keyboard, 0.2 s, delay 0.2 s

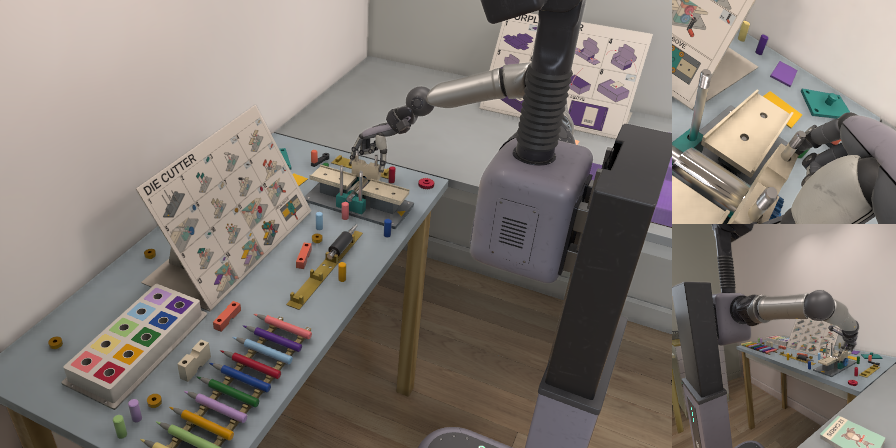R 78 916 1508, -18 92 -34, -89 0 46, 46, tips 13 0 105, 13 78 106, 5 38 53, -8 36 47. Base. Camera 1007, 0 59 81, 100 0 0

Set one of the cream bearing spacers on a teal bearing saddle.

> f1 x15
